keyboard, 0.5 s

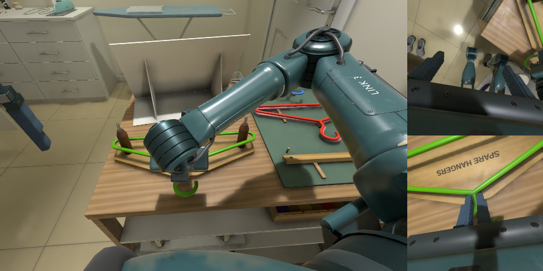R -46 375 288, 0 87 49, 100 -1 1, 8. L -294 194 170, 0 100 0, 91 0 41, 110. Base. Head -24 43. Camera 432, 0 68 73, 100 0 0

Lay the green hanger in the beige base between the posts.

R> f24 x8
